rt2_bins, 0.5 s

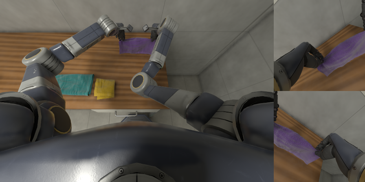R 672 -109 952, 16 8 -98, 99 6 16, 1, tips 16 35 125, 22 51 126, 4 52 125, -12 47 121, -28 49 109. L 676 97 952, 16 -9 -98, -98 8 -17, 0, tips 16 -38 125, 22 -52 126, 4 -54 126, -13 -47 122, -28 -49 109. Base. Head 0 69. Camera 90 1 1446, 36 0 -93, 0 -100 0

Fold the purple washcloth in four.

0 126 128 135 128 125 130 255 128 128 128 128 128 128 128 128 128 128 128 128 128 128 128 124 129 135 127 127 131 255 128 128 128 128 128 128 128 128 128 128 128 128 128 128 128 128 128 128 128 128
